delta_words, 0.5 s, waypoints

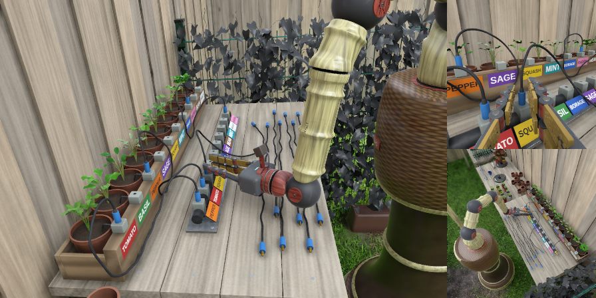R -66 491 872, -78 5 62, 62 -2 78, 22. Base. Camera 579, -3 45 89, 100 7 0

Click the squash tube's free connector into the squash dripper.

R right 40 up 50 away 10 tipnear 10 cw 18 tipright 8 B500500500
